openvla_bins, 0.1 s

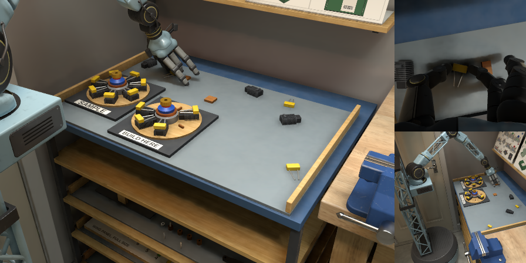R -95 -245 1650, 32 60 73, 68 39 -62, 36, tips 0 -31 176, 30 103 172, 0 27 178, -30 106 170. Camera 718, 0 -84 -54

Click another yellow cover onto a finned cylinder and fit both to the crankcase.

128 128 128 128 128 128 75 128 128 128 128 128 128 128 128 128 128 128 128
